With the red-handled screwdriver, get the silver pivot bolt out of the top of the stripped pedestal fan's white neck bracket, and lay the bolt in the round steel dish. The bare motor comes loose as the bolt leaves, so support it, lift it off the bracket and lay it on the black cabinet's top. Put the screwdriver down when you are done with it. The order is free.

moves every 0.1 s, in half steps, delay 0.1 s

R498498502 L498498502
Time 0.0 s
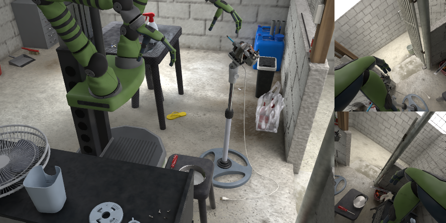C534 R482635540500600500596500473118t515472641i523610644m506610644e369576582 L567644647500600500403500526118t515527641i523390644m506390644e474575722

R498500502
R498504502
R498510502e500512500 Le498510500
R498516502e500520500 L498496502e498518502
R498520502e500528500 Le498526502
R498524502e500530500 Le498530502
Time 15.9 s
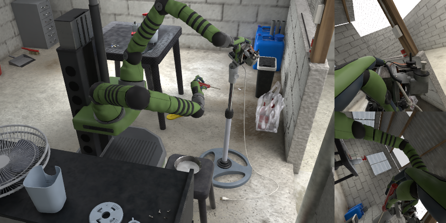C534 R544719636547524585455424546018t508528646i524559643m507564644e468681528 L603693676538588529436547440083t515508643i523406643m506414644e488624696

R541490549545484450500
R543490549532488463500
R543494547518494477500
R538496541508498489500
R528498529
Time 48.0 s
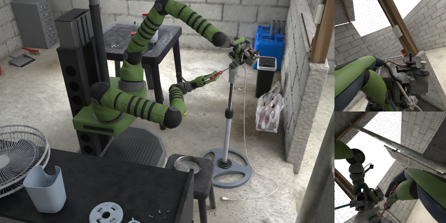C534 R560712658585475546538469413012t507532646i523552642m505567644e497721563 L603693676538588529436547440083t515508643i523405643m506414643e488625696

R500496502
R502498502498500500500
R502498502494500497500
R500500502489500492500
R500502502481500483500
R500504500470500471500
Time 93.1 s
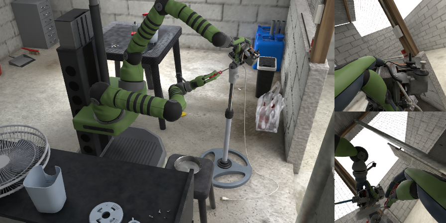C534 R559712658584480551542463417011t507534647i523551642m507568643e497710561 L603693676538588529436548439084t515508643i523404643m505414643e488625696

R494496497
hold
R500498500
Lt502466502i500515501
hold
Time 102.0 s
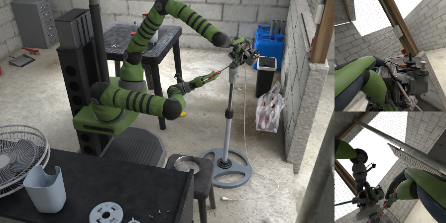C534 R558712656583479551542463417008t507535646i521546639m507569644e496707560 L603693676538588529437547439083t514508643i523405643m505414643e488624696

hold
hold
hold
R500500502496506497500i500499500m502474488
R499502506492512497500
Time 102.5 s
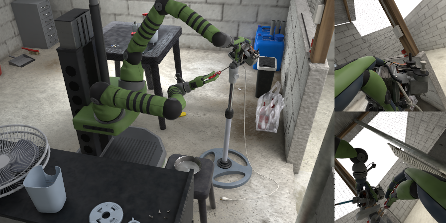C534 R558712657583479551542463417009t508535646i522549640m504569644e497707561 L603693676538588529437547439083t514508643i523405643m505414643e488624696

hold
R501500506496506499500
hold
hold
Ri500501501
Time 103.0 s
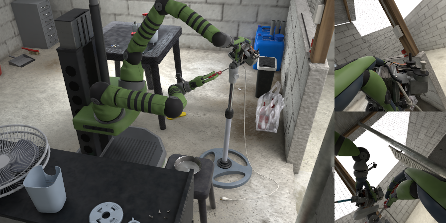C534 R559712657586480548537460416009t507535646i522548640m507569644e498707564 L603693676538588529437547439083t514508643i523405643m505414643e488624696

Lt502467502
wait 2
R500498502
hold
R501498504
R501496504
R503496505
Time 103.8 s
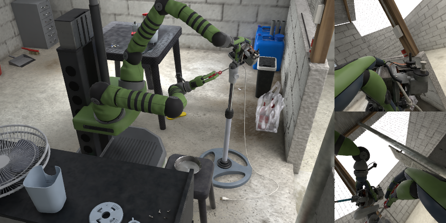C534 R559712658586480548537460416009t507535646i522548641m507569644e498707565 L603693676538588529437547439083t514508643i523405643m505414643e488624696

R503496505
R502498502
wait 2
R501498504
R505498507498500498500
R505498507495500495500
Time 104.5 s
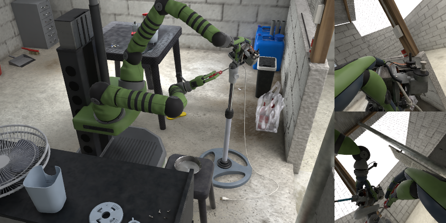C534 R560712659586480547537460416009t507535646i522548641m507569644e498707565 L603693676538588529437548439083t514508643i523405643m505414643e488624696

R503500505489500490500
R501502504479500482500e501490504
R504504503468500473500e500490502
R504508503456500460500
R504510501444498448500
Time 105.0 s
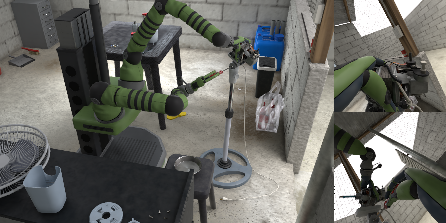C534 R560713659583476551529441425009t507535646i522548641m507569644e499705566 L603693676539588529437548439083t514508643i523405643m505414643e488625696

R506510499428498434500
R509512495415498423500
R511514494408500418500
R513510492404500416500 Lt503467501m500519494
R516506490404500416500
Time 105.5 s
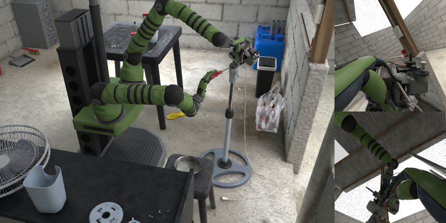C534 R561716658567470568484405474009t507535646i522548641m507569644e498690569 L603693676539588529437548439083t514508643i523405643m506414643e488625696

R516502488403498413500
R516498486402498415500
R516494486402500415500
R516488488404500416500t504525496i499500499
R516484490405500414500
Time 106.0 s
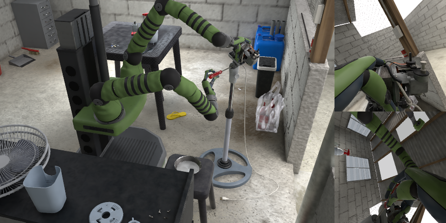C534 R563718656553488584429439535009t507535646i522548641m507569644e493669575 L603693676538588529437548439083t514507643i523405643m506414643e488625696

R513480492404500416500
R511478494402500415500 Lt504468502
R509476497402500415500
R506476499403500413500
R504474503405500414500
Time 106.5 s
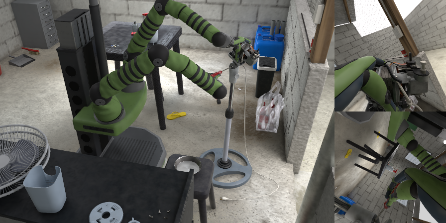C534 R565716654554515583417525549009t508535646i522549640m507569644e479643586 L603693676538588529436548439083t515508643i523405643m506414643e488625696

R501474504404500416500
R496474510402502415500
R494476511404502416500
R494478513410502420500
R494482513417502426500
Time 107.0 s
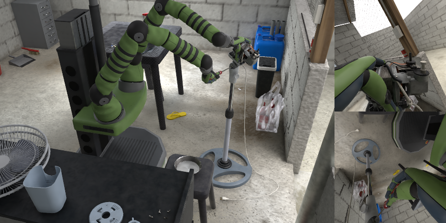C534 R565712653569530566456590506009t508535646i522549640m507569644e456622600 L603693676538588529436548439083t515508643i523405643m506414643e488625696

R493486515422502431500
R491488517426502433500
R491492517429502436500
R491492517436502443500
R494492513445502451500
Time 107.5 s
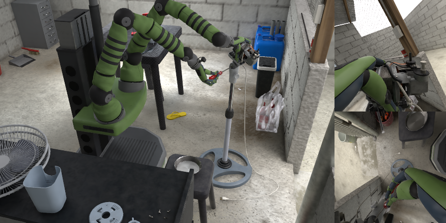C534 R563711655583524551502589455009t508535646i522549640m507569644e440618627 L603693676538588529436548439083t515508643i523405643m506414643e488625696

R496492512456502460500
R496494510467500468500
R493496503477500478500
R487496494
R482496487
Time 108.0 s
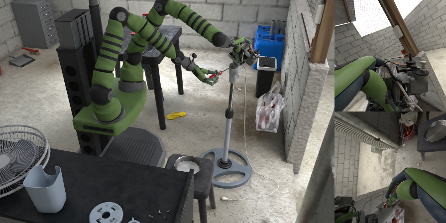C534 R562710656587517546519574435009t508535646i522549640m507569644e433624647 L603693676538588529436548439083t515508643i523405643m506414643e488625696

R479496482
R485496481511502508500
R492498485527502523500
R502498486543502537500
R504498488551500547500
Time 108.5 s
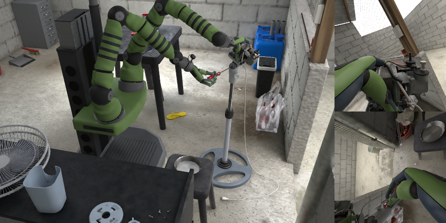C534 R560710653586521547510583445009t508535646i522548640m507569644e434619635 L603693676538588529436547439083t516508643i523405643m506414643e488625696

R506496489555498549500e564474332 Lt502467502
R506496491557498550500
R506498489558498552500i500500501m498473487
R504500490558498552500
R504502490564498557500
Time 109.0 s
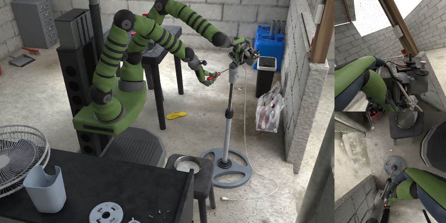C534 R561711651576529558475596484009t508535646i522549641m504569644e447617604 L603693676538588529437548439083t515508643i523405643m506414643e488624696

R505506493575498565500
R508510491585498575500t501525496i500499499m502474488
R507514493594498580500
R503516494596498582500
R501518496598498585500
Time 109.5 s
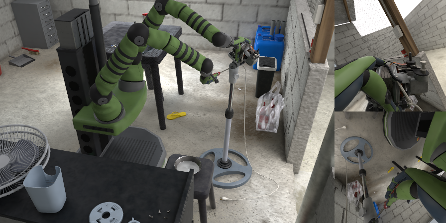C534 R562714651560526575429561536009t508535646i522548640m505569644e467630587 L603693676538588529437548439083t515508643i523405643m506414643e488624696

R498518500596498584500
R496518501596500582500
R493518505596500582500
R491516509598500583500
R488514510598500585500
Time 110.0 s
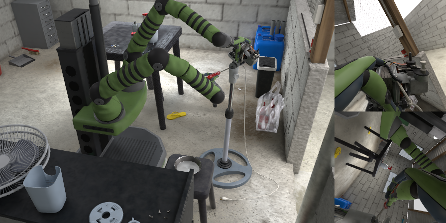C534 R561716651551505586416484552009t508535646i522548640m505569644e483650577 L603693676538588529436548439083t515508643i523405643m506414643e488624696

R486512514598500585500i500501501
R484508514596500584500
R483504516596500582500
R483500516596500582500
R483498517596502582500
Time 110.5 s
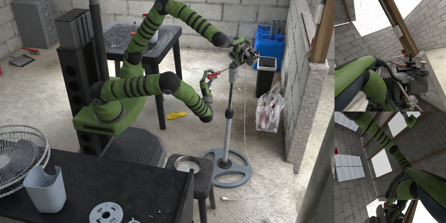C534 R558717654559477578457410506009t508535646i522549641m505569644e495680567 L603693676538588529436548439083t515508643i523405643m506414643e488624696

R483494516596502584500
R486488514594500584500
R486484512594500582500 Lt501467501
R488482510594500582500
R491482509588502579500
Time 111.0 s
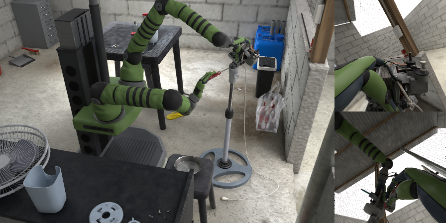C534 R557714656577472557516422440009t508535646i522549641m505569644e497700562 L603693676538588529437547439083t515508643i523405643m506414643e488624696

R493482505574500567500e494600485
R495486503553500549500e492590487
R500490502530500527500
R501494504
R503496505
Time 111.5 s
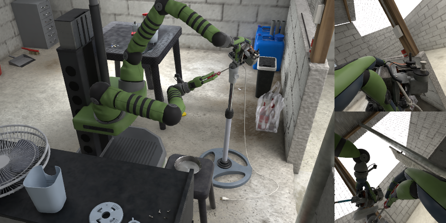C534 R557712656586481548537460416009t508535646i522549641m505569644e496716560 L603693676538588529437547439083t514507643i523405643m506414643e488624696

R503498505500500498500t501524496i500500499
hold
hold
hold
R500498502
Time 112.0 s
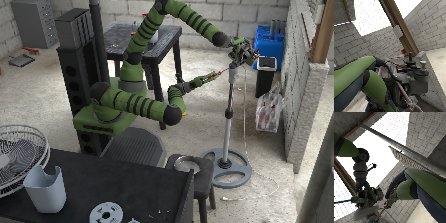C534 R558712657586480547537460416009t506534646i522548640m505569644e496716561 L603693676538588529437547439083t514507643i523405643m506414643e488624696

R499498504502500498500
R501498504
R501498504
hold
hold
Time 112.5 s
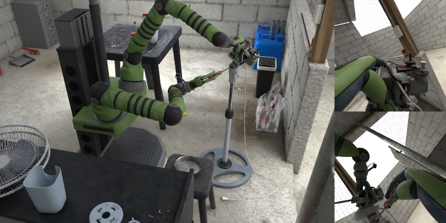C534 R559712658586479547537460416009t506534646i522548640m505569644e497716562 L603693676538588529437547439083t514507643i523405643m506414643e488624696

hold
R498498500502502500500
hold
hold
R500496500
R502498502
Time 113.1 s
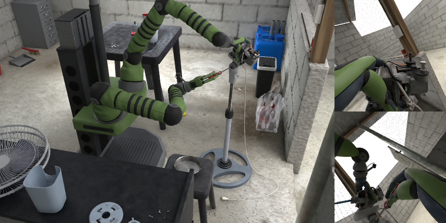C534 R559712658586479546536461415009t506534646i522548640m505569644e497717563 L603693676538588529437547439083t514507643i523405643m506414643e488624696

R503498505 Lt503468502
R503498505
R503496505
hold
hold
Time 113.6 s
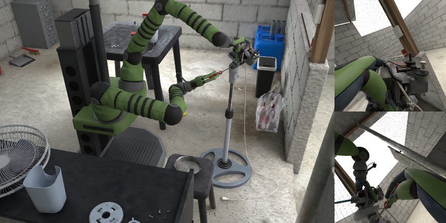C534 R560712658586479546536461415009t506534646i522548640m505569644e497717563 L603693676538588529437548439083t515508643i523405643m506414643e488624696

Rt504525496i500501501m500473487
hold
hold
R501498504
R505498507500500498500
R505500509497500495500
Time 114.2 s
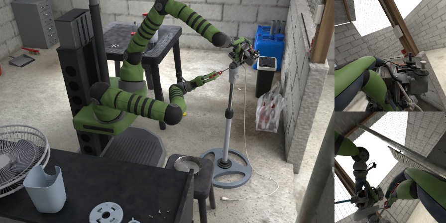C534 R560712658586479546536461415010t507535646i522549641m506569644e497717564 L603693676538588529437548439083t515508643i523405643m506414643e488624696

R503500507489500490500
R501502504479498480500e499492496
R502504502468498473500e494500487
R504510503456498460500i500499500
R504512501444498448500
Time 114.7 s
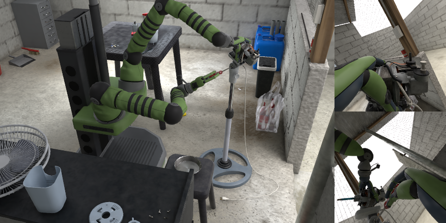C534 R560713659583475549530446421010t507535646i522549641m506569644e497716562 L603693676538588529436548439083t515508643i523405643m506414643e488624696

R506514499427498436500
R509514497415498423500
R511512494406500418500
R513510492404498416500
R516506488404498416500
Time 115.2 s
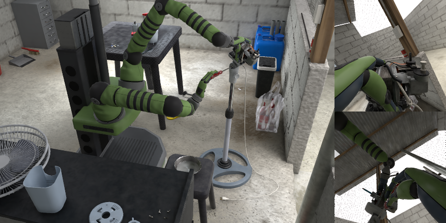C534 R560716658568468566489407466009t507535646i522549641m506569644e497698563 L603693676538588529436548439083t515508643i523405643m506414643e488624696

R516502488402498415500
R516498488402500415500
R516494488402500415500
R516490488404500416500
R516486488402500415500
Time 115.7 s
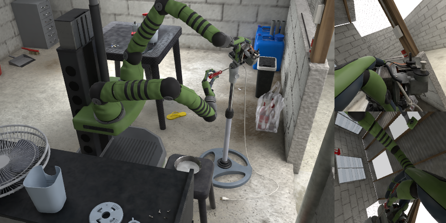C534 R562718656552485584433431528009t507535646i522549641m506569644e493674567 L603693676538588529436548439083t515508643i523405643m506414643e488624696

R513482492402500415500
R513478494402500415500
R511476496402500415500
R508474499402500415500
R504472503402500415500
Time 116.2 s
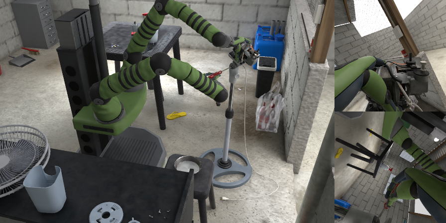C534 R564716654550511586414505550009t507535645i522549641m506569644e484651575 L603693676538588529436548439083t515508643i523405643m506414643e488624696

R501472506402502415500
R497474508404502416500
R494478511406502416500
R494480511415500423500
R494482513426502433500
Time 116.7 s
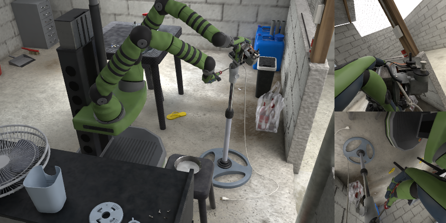C534 R565713653567531567449585512010t507534645i522549641m506569644e458623594 L603693676538588529436548439083t515508643i523405643m506414643e488624696

R496486512434502443500
R494488513440502448500
R494490513445502451500
R493492515447502453500
R496494513451502454500
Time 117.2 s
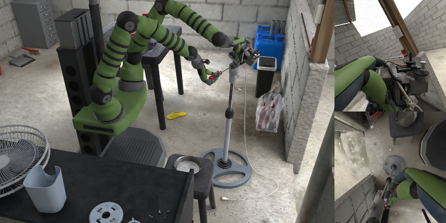C534 R564711654580529553487594468009t507534645i522549641m506569644e444617617 L603693676538588529436548439083t515508643i523405643m506414643e488624696

R496492513452502456500
R496492512456502458500
R496492512461502463500e456546637
R495494507470500471500e469540602
R490494496481502481500e481524554
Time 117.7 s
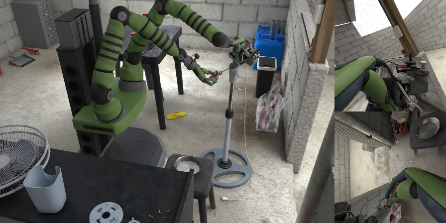C534 R563710656587520545513579440009t507535645i522549641m506569644e433623647 L603693676538588529437548439083t515508643i523405643m506414643e488625696

R485496490t503524497i499499499e486508522
R482496485e490496496
R481498481504500501500e498486477
R486498484518500515500e513470433
R494498485534500530500
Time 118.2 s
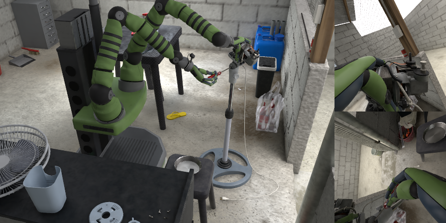C534 R560710654588517543517574435009t507534646i521548640m506569644e431624649 L603693676538588529436547439083t515508643i523405643m506414643e488625696

R502498488548500544500
R506498489555500549500
R506496489560500552500
R506496489562498555500
R506498489562498555500
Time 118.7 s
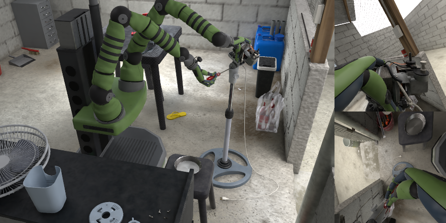C534 R561711652582527550491593464009t507534646i521548640m506569644e440616621 L603693676538588529437547439083t515508643i523405643m506414643e488625696

R506500489564498557500
R508506491574498567500
R508508491585498575500
R508514491594498580500
R503514492596498582500
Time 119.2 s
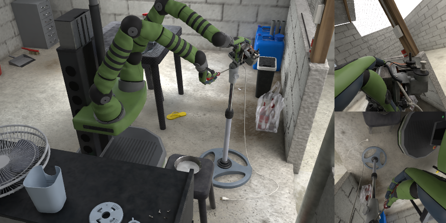C534 R562713651566532568443580518009t507534646i521548640m506569644e461625595 L603693676538588529437548439083t515508643i523405643m506414643e488624696

R501516494596498582500
R498518498596498582500
R498520502598498583500
R495520505598500585500
R491516507598500585500
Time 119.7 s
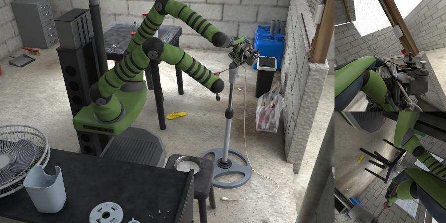C534 R561716651551513585414505551009t507534646i521548640m506569644e484649581 L603693676538588529437548439083t515508643i523405643m506414643e488624696

R488514510596500584500
R486512512598500583500
R486510514596500582500
R483506516596500582500
R483502516596500584500
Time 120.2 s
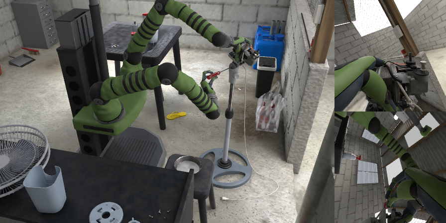C534 R559717653553483583439425524009t507534646i521548640m506569644e495674572 L603693676538588529436548439083t515508643i523405643m506414643e488624696

R483498516596500584500
R484494514596502584500
R486488514594502582500
R486486514594502582500t502525497
R488482510594500582500
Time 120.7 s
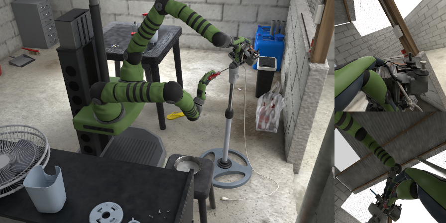C534 R557715655570468564497409459009t507534646i521548640m506569644e498694566 L603693676538588529437547439083t515508643i523405643m506414643e488624696

R491482509590500581500
R493482505578500569500e494602475
R493484503558500552500e489612478
R498490502536500530500e489596482
R502494502e491562491
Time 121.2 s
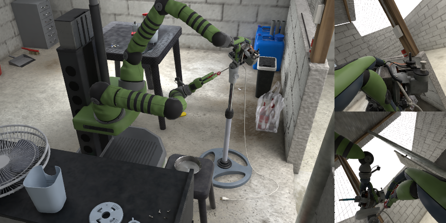C534 R557713656585477547534457417009t506534647i521547640m506568644e497715561 L603693676538588529437547439083t515508643i523405643m506414643e488625696

R503496505504500503500e496532499
R503498505e499514504
R501496504
hold
Ri501501501
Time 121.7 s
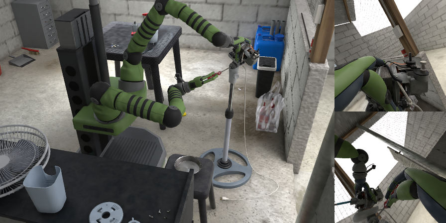C534 R558712657586478546536461415009t506534647i521547640m506568644e496719562 L603693676538588529437547439083t515508643i523405643m506414643e488624696

R498498500
hold
hold
R498498500496498501500
R496498499493496503500
R498498500
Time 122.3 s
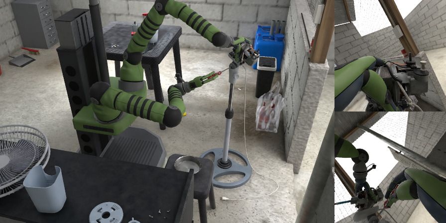C534 R558712657586480547537460416009t507534647i522548641m506568644e496718561 L603693676538588529437547439083t515508643i523405643m506414643e488624696

R500498502 Lt501467502
R502498502
hold
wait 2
R500498502
hold
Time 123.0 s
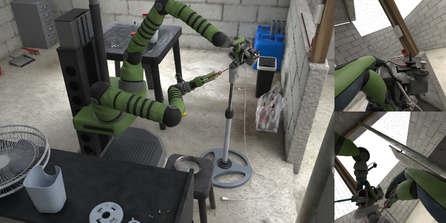C534 R558713657585481548538459417009t506534647i522548641m506568644e496717560 L603693676538588529437547439083t514508643i523405643m506414643e488624696

R500496502
R500496502
R502496502
R503498505
R503498505
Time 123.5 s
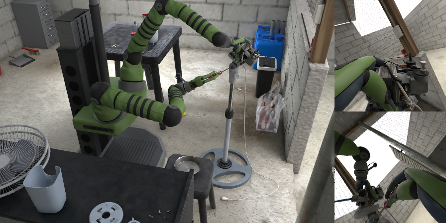C534 R559712658585481548538459417009t507534647i522548641m506568644e496717561 L603693676538588529437547439083t514508643i523405643m506414643e488624696

R503498505t504525496
hold
hold
hold
R503498505
R505498507
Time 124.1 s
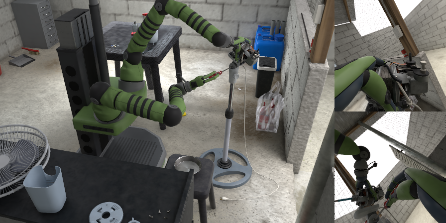C534 R560712658586481548538459417009t507534646i522548641m506568644e496717562 L603693676538588529437547439083t514508643i523405643m506414643e488624696

R505498507497498495500
R503500507491498491500
R501502504479500480500
R501506504468500473500 Lt503467502
R504508503454500460500
